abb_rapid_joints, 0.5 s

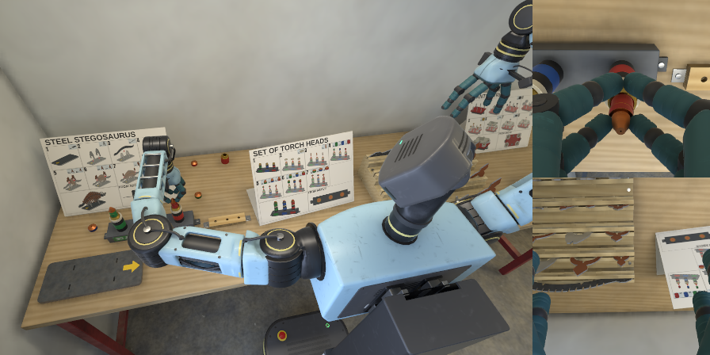R joints 7 139 25 86 143 -116 -72, 328 -341 532, 0 0 -100, 0 100 0, 112, tips 19 -66 131, 19 66 131, -19 66 131, -19 -66 131. L joints 74 75 -71 80 -95 92 -86, 471 504 156, 0 0 -100, 1 -100 0, 0, tips 19 9 129, 19 -6 128, -19 -14 131, -19 14 131. Torso joints 776. Base. Camera -181 344 922, 66 -17 -74, -20 -98 5
T_ROB_R: MoveAbsJ [7.1,139.0,25.0,86.3,143.4,-115.7,-72.2], vmax, fine, tool0;
T_ROB_R: g_MoveTo 111.7;
T_ROB_R: Set_thumb [18.6,-65.8,131.2];
T_ROB_R: Set_index [18.6,65.7,131.2];
T_ROB_R: Set_middle [-18.6,65.7,131.2];
T_ROB_R: Set_ring [-18.6,-65.7,131.2];
T_ROB_L: MoveAbsJ [74.0,75.3,-71.3,79.7,-94.5,92.4,-85.7], vmax, fine, tool0;
T_ROB_L: g_MoveTo 0.0;
T_ROB_L: Set_thumb [18.6,9.0,129.2];
T_ROB_L: Set_index [18.6,-6.5,128.4];
T_ROB_L: Set_middle [-18.6,-14.1,130.7];
T_ROB_L: Set_ring [-18.6,13.7,130.6];
Set_torso [776.3];
Set_base [0.0,0.0,0.0];

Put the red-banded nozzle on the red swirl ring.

T_ROB_R: MoveAbsJ [7.0,139.0,25.0,86.3,143.4,-115.7,-72.2], vmax, fine, tool0;
T_ROB_L: MoveAbsJ [73.6,75.3,-71.4,79.7,-94.5,91.8,-85.7], vmax, fine, tool0;
T_ROB_L: Set_thumb [18.6,8.8,129.1];
T_ROB_L: Set_index [18.6,-6.1,128.4];
T_ROB_L: Set_middle [-18.6,-6.8,127.8];
T_ROB_L: Set_ring [-18.6,6.3,128.1];
